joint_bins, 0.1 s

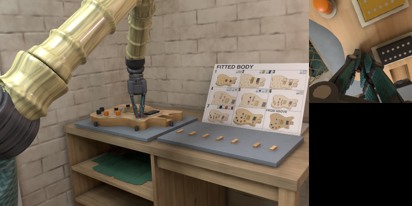R joints 134 17 33 96 -43 -55 2, 779 -94 965, 0 0 -100, 64 -76 0, 11. Torso joints 571. Camera -277 -815 1257, 84 51 -20, 50 -86 -6

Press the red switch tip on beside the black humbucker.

128 128 128 128 128 128 128 0 128
